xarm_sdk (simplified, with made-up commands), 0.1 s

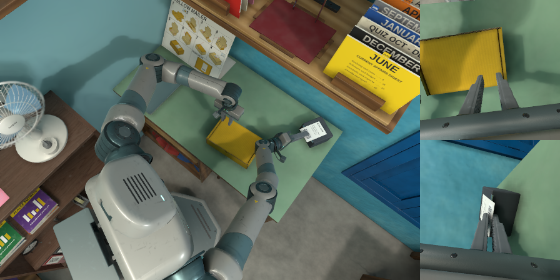R 838 50 76, 96 -14 -26, -26 4 -97, 9. L 524 292 147, 0 0 -100, -41 91 0, 28. Base. Camera 166 -136 1369, 18 30 -94, 86 -52 0
right.set_servo_cartesian([837.5, 50.0, 76.1, -105.1, 0.0, -98.3])
right.set_gripper_position(59)
left.set_servo_cartesian([524.0, 291.9, 146.8, 179.7, -0.1, -156.0])
left.set_gripper_position(186)
base.move(0.0, 0.0, 0.0)

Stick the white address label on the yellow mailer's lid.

right.set_servo_cartesian([839.3, 50.1, 81.6, -105.1, 0.0, -98.3])
right.set_gripper_position(32)
left.set_servo_cartesian([524.1, 291.6, 146.7, 179.8, -0.2, -156.0])
base.move(-0.1, -0.1, 0.0)
